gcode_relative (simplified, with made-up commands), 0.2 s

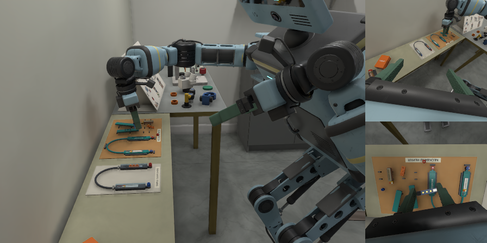R 617 -215 59, -19 0 -98, -3 100 1, 52. L 463 265 270, 50 -64 -59, -83 -55 -10, 110. Base. Camera 704 786 504, -23 -88 -41, -97 25 -1

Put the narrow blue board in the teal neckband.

T1 G91 G1 X0.0 Y2.7 Z-1.2 A-0.2 B1.8 C13.4 S48.0
